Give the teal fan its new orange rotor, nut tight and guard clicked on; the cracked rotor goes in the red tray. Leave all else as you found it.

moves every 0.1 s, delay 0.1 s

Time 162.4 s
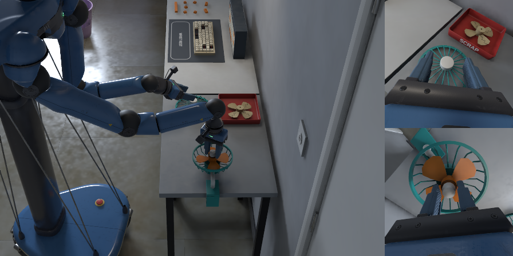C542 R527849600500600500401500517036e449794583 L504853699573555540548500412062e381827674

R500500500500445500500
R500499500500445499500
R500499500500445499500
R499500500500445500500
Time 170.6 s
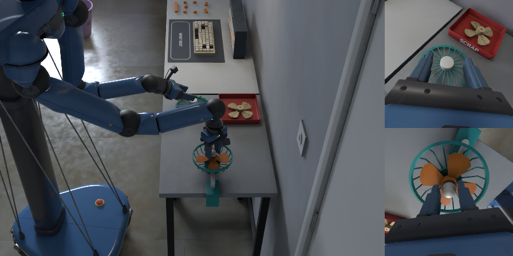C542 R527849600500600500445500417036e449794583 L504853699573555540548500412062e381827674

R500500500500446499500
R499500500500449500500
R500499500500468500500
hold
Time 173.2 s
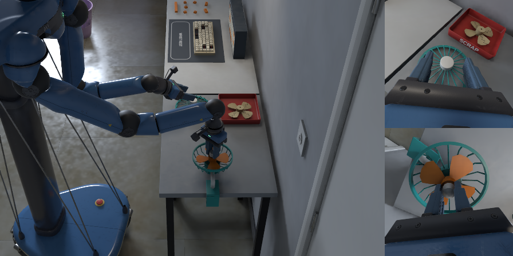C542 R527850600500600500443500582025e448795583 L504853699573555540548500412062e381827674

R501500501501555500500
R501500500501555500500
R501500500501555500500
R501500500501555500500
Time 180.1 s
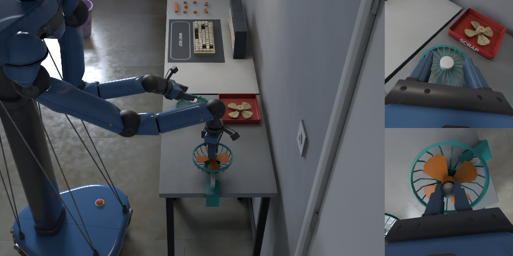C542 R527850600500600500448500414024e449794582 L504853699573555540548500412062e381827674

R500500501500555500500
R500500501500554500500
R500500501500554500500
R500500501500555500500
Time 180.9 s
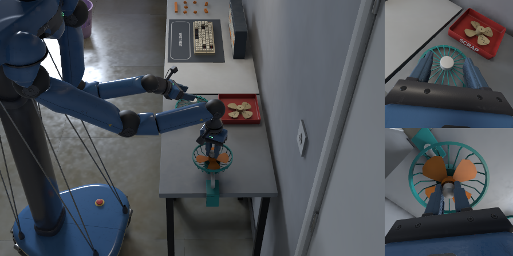C542 R527850600500600500427500568024e448795582 L504853699573555540548500412062e381827674

R500500501501555500500
R500500501501555500500
R500500500501555500500
R501500500501554500500
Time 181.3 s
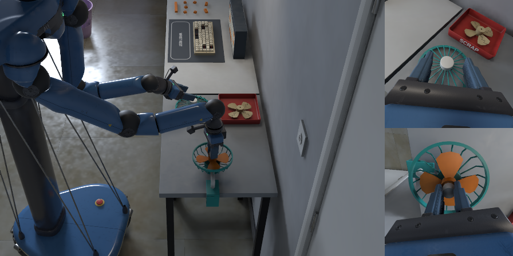C542 R527850600500600500502500600024e448795583 L504853699573555540548500412062e381827674

R501500500501554500500
R501500500501555500500
R501500500501555500500
R500500500501555500500
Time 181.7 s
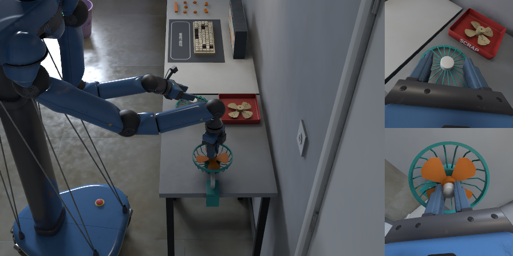C542 R527850600500600500575500566024e449794583 L504853699573555540548500412062e381827674

R500500500501555500500
R500500500501555500500
R500500500500555500500
R500500500500555500500
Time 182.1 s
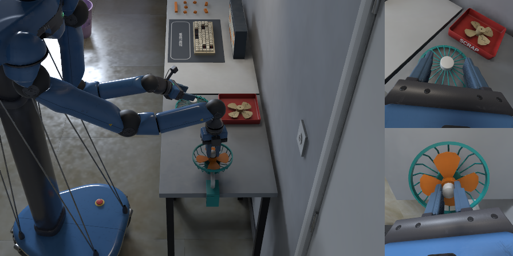C542 R527850600500600500599500488024e449794583 L504853699573555540548500412062e381827674

R500500500500555500500
R500500500500555500500
R500500500500554500500
R500499500500542500500
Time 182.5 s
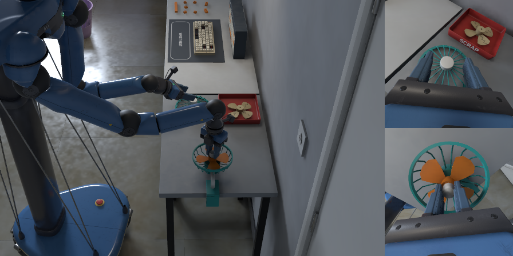C542 R527850600500600501558501418024e449794582 L504853699573555540548500412062e381827674

R500499500500521500500
hold
hold
hold
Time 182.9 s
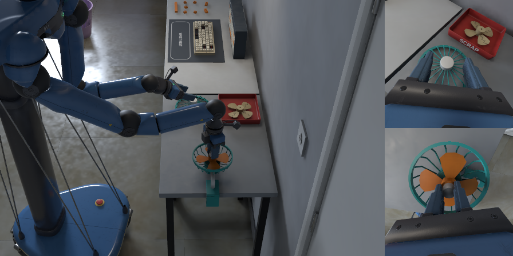C542 R527850600500600501542501409024e449794582 L504853699573555540548500412062e381827674

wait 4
R499498500500500500512
hold
hold
L499499500
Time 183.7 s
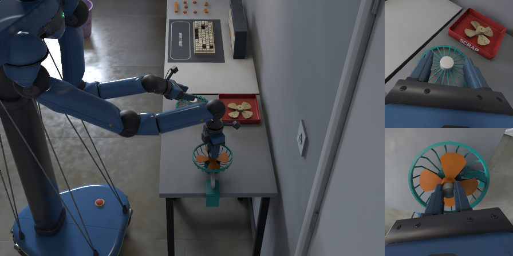C542 R527850600500600501542500409036e449795582 L504853699573555540548500412062e381827674

hold
hold
R500501500500487500500 L502501501
R500501500500465500500 L504504502
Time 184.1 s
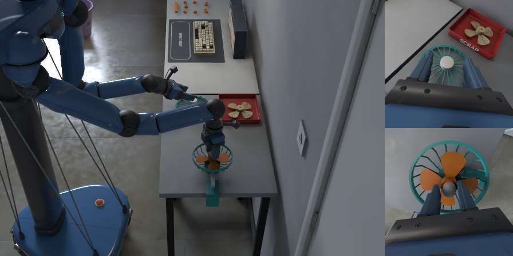C542 R527850600500600501555500417036e449794582 L504853700573555540548500412062e382827674

R500500500500451500500 L508508504
R500499500500447499500 L512514507
R500499500500447499500 L512517507
R500500500500446500500 L508517504
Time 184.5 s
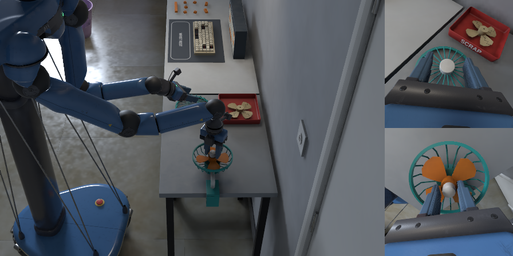C542 R527850600500600500598500482036e448795582 L509859702573555540548500412062e386828674

R500500500500446500500 L503515501
R500500500500446500500 L501511500
R499499500500446500500 L499507500
R499499500500446500500
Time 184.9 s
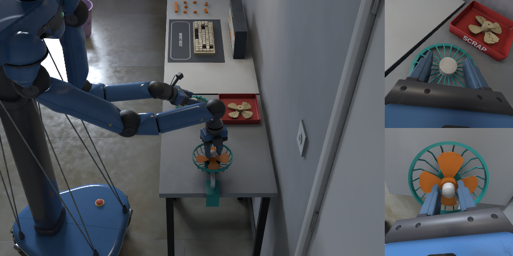C542 R527849600500600501580500560036e449794582 L509864702573555540548500412062e387828674

R500500500500446500500
R500500500500446499500
R500500500500459499500
R500500500500480500500
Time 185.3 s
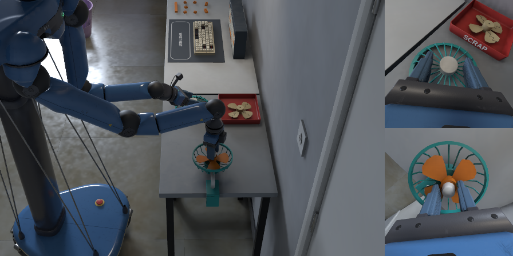C542 R527850600500600501524499597036e448795582 L509864702573555540548500412062e387828674

hold
hold
R499500500500501500464 L500500500500499500460
L500500500500499500460
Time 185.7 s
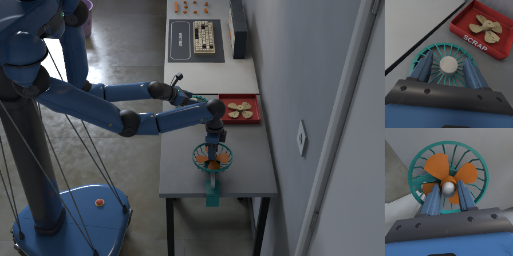C542 R527850600500600501523499597036e448795582 L509864702573555541549500413062e387828674

L500499500500500500460
R500499500
L500500500500500500460
L500500500500500500460
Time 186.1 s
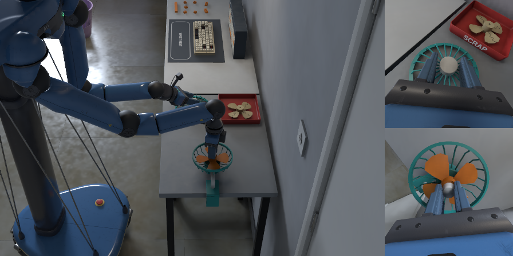C542 R527850600500600501524499597024e448795582 L510864702573555541549500413034e387828674

L500501500500500500490
L500501500500500500490
R500499500500512500500 L500501500500500500490
R500499500500534500500
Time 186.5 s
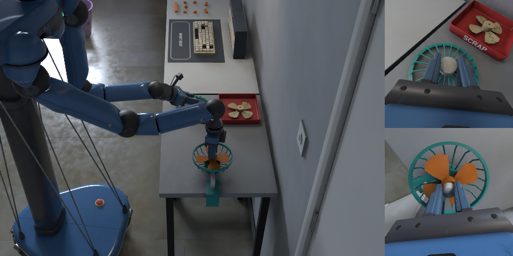C542 R527850600500600501538499593024e448795582 L510864702573555541549500413034e387828674

R500499500500549500500
R500499500500553500500
R500499500500554501500
R500499500500554501500
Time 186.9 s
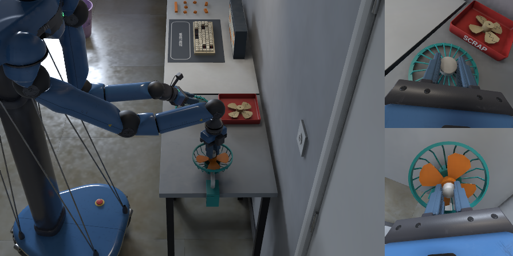C542 R527850600500600501593499537024e448795582 L510864702573555541549500413034e387828674

R500499500500554500500
R500499500500554501500
R500499500500554501500
R500499500500554501500
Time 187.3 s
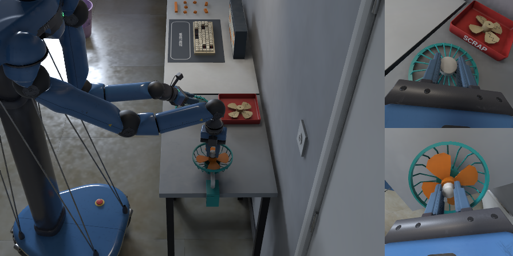C542 R527850600500600500591500457024e448795583 L510864702573555541549500413034e387828674

R500499500500554501500
R499499500500556500500
R499499500500545500500
R500500500500522500500
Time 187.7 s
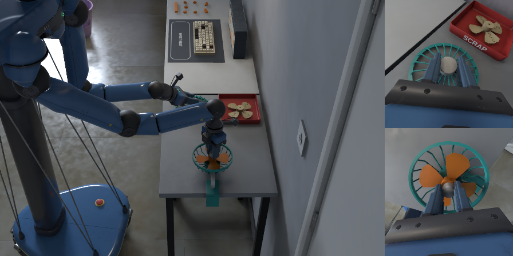C542 R527850600500600500544500410024e449795582 L510864702573555541549500413034e387828674

hold
hold
R500500500
hold
R500500500500501500521
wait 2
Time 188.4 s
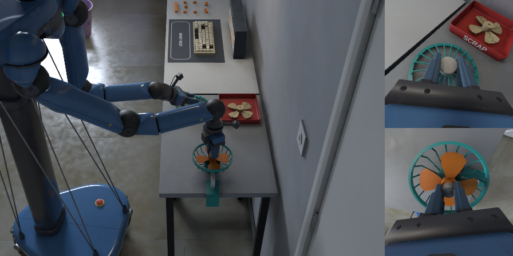C542 R527850600500600500543500410024e449794582 L510864702573555541549500413034e387828674

hold
hold
hold
R500496501 L500497500
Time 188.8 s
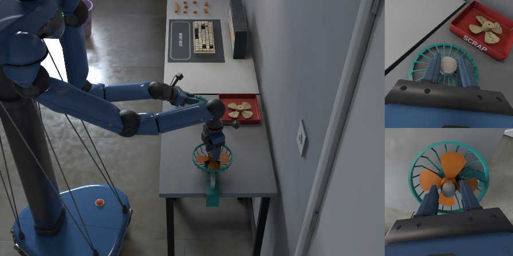C542 R527850600500600500542500409045e449794582 L510864702573555541549500413034e387828674

R500491501 L500492500
R500485498501500499500 L501482496500501500500
R499480493501501497500 L502471489500503500500
R499481483502502491500 L504468476500506500500
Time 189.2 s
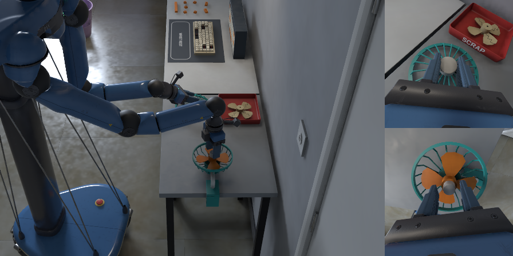C542 R527844599502600501541500409045e448796582 L510856700574555539547500412034e387828674

R500486471505504485500 L507470462500509500500
R499491461507505481500 L509476454500510500500
R500493456507506478500 L510481449500511500500
R499495456507506477500 L510483448500512500500
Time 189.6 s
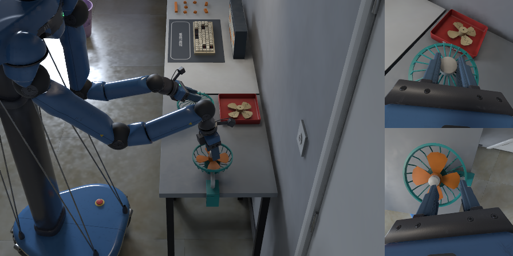C542 R527839583530595509535498406045e434810572 L514845681578555528534500406034e390828675

R499496456507506476500 L510484448500513500500
R499495455507506476500 L509485449499513500500
R499494455507506476500 L509485448499513499500
R499495457506506478500 L509485448500512500500
